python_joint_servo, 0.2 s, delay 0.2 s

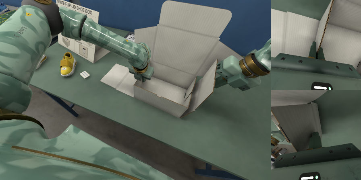R joints 109 42 -101 102 129 -77 79, 505 -127 167, 1 36 -93, -2 -93 -36, 0. L joints 107 34 -119 106 90 -69 96, 525 158 51, 29 -1 -96, -4 -100 0, 3. Torso joints 279. Base. Head 25 55. Camera 155 30 503, 52 24 -82, 42 -91 0
right.servo_j([1.902, 0.741, -1.771, 1.779, 2.246, -1.342, 1.371])
right.gripper.move(0.000)
left.servo_j([1.870, 0.597, -2.086, 1.857, 1.565, -1.206, 1.682])
left.gripper.move(0.003)
torso.move(0.279)
base.move(0.000, 0.000, 0.000)
head.move(0.436, 0.960)

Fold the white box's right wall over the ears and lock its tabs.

right.servo_j([1.977, 0.441, -1.903, 1.664, 2.227, -1.490, 1.616])
right.gripper.move(0.048)
left.servo_j([1.859, 0.599, -2.087, 1.852, 1.553, -1.195, 1.678])
left.gripper.move(0.000)
